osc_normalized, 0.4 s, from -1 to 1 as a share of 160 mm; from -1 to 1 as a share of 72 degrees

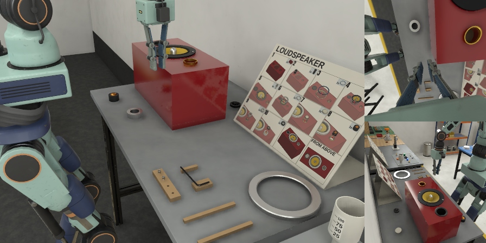R 363 -77 241, 1 0 -100, 99 15 1, 17. Base. Camera 16 -979 549, 38 80 -47, 90 -43 0

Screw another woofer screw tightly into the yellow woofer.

[-0.182, -0.523, -0.166, 0.001, 0.002, 0.290, 0.75, 0.000, 0.000, 0.000]
